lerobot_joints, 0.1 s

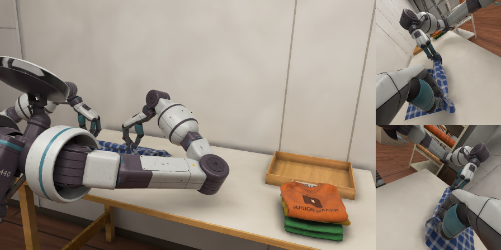R joints 108 47 -51 115 106 -85 -31, 620 -98 924, 2 0 -100, -13 99 0, 0, tips 21 51 151, 30 69 153, 6 67 152. L joints 104 57 -47 121 101 -80 -17, 618 155 924, 1 0 -100, -21 98 0, 0, tips 21 -47 154, 29 -65 156, 5 -62 155. Torso joints 240. Base. Camera -630 -928 1487, 87 39 -30, 41 -91 3
{"right_j1.pos": 108.0, "right_j2.pos": 47.4, "right_j3.pos": -51.4, "right_j4.pos": 115.5, "right_j5.pos": 106.4, "right_j6.pos": -85.0, "right_j7.pos": -30.9, "right_grip.pos": 0, "right_thumb_x.pos": 21.1, "right_thumb_y.pos": 51.2, "right_thumb_z.pos": 150.5, "right_index_x.pos": 29.8, "right_index_y.pos": 68.9, "right_index_z.pos": 152.9, "right_middle_x.pos": 5.8, "right_middle_y.pos": 66.6, "right_middle_z.pos": 152.2, "left_j1.pos": 104.5, "left_j2.pos": 56.6, "left_j3.pos": -47.4, "left_j4.pos": 120.8, "left_j5.pos": 100.8, "left_j6.pos": -80.1, "left_j7.pos": -17.1, "left_grip.pos": 0, "left_thumb_x.pos": 20.8, "left_thumb_y.pos": -46.6, "left_thumb_z.pos": 154.0, "left_index_x.pos": 29.4, "left_index_y.pos": -65.2, "left_index_z.pos": 155.6, "left_middle_x.pos": 5.4, "left_middle_y.pos": -61.5, "left_middle_z.pos": 154.7, "t1.pos": 240.1, "forward.pos": 0.0, "left.pos": 0.0, "turn_left.pos": 0.0}

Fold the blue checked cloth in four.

{"right_j1.pos": 107.0, "right_j2.pos": 48.2, "right_j3.pos": -51.5, "right_j4.pos": 117.2, "right_j5.pos": 105.7, "right_j6.pos": -84.0, "right_j7.pos": -29.4, "right_grip.pos": 0, "right_thumb_x.pos": 23.9, "right_thumb_y.pos": 63.9, "right_thumb_z.pos": 145.6, "right_index_x.pos": 29.8, "right_index_y.pos": 59.5, "right_index_z.pos": 149.7, "right_middle_x.pos": 6.0, "right_middle_y.pos": 64.6, "right_middle_z.pos": 151.3, "left_j1.pos": 103.3, "left_j2.pos": 57.5, "left_j3.pos": -47.3, "left_j4.pos": 122.3, "left_j5.pos": 100.6, "left_j6.pos": -79.3, "left_j7.pos": -16.9, "left_grip.pos": 0, "left_thumb_x.pos": 23.5, "left_thumb_y.pos": -71.6, "left_thumb_z.pos": 144.6, "left_index_x.pos": 28.7, "left_index_y.pos": -47.1, "left_index_z.pos": 147.9, "left_middle_x.pos": 6.7, "left_middle_y.pos": -54.7, "left_middle_z.pos": 150.3, "t1.pos": 240.1, "forward.pos": 0.1, "left.pos": 0.0, "turn_left.pos": 0.0}
